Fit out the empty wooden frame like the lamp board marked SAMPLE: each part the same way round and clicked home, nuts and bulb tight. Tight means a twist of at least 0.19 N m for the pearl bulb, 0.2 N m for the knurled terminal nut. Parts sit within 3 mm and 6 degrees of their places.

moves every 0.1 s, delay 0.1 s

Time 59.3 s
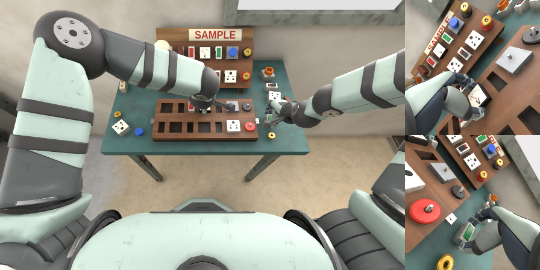C563 R562634333501600500500500600043t513511604i520567605m505567605r492534556e581522285 L503630347500600501499501400043t508489604i522434605m507433605r492464547e453542306 E500563

R499501498t500499500i501500500m500499500 Lt502507500i499493500m499490500r500501504
Rt501509499i500497500m500496499r500500499 Lt503505500i498492500m499492500r500502505
Rt501519497i499492499m500492498r500500497 L499499499t504502501i498496500m499497500r500502506
Rt502525495i499488498m500489497 Li499500500m500501500r500501504
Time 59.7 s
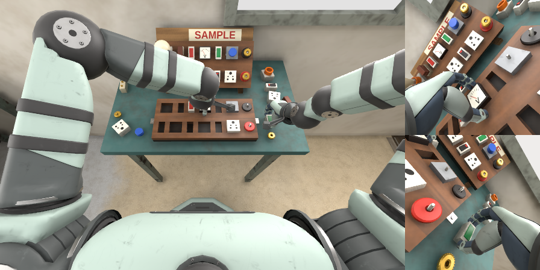C563 R562635332501600500500500600040t513513604i520566605m506565605r492534554e581522286 L503630347500600501499501400056t511494604i520426605m506425605r492466552e452542306 E500563

Lt502499500i500502500m500503500r500501503
R500498499t502525494i499487498m499487497r500500498 L498497499500501500500t501502500i500498500m500499500r500500502
R499490499r500500498 L495487498500504500500t501503500i500497500
R497480500r500500498 L489477496500509500500t500503500r500500501
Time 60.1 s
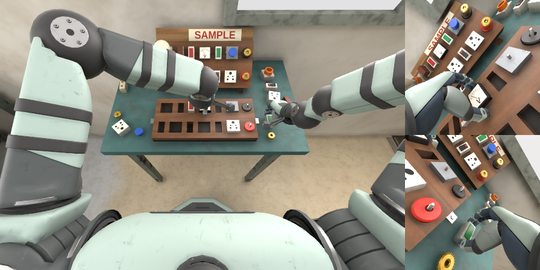C563 R562634332501600500500500600038t513514604i520565605m505565605r492534552e581522285 L503629346500600501498501400056t512495604i520426605m506426605r492466555e452542306 E500563

R490473501r500500498 L474475493500520500500
R482471503 L461478489500531500500e423491486
R470472506r500500498 L454485488499537499500
R462475509 L453491488499539499500
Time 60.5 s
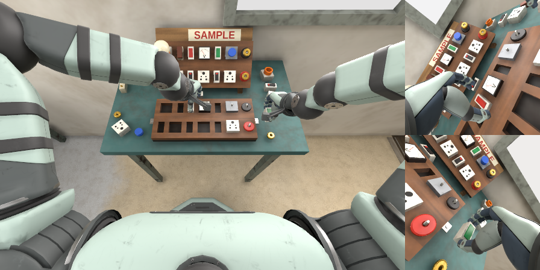C563 R555622334501600500500500600038t513514605i520565605m505565605r492534549e573513280 L488619343500600501458501409059t512497605i520425605m506425605r492466555e422536300 E500563

R458481511 L454495488500540500500
R457485511r500501499 L455497487501540500500
R456489511 L455499487500540500500
R456493511 L455501488500540500500
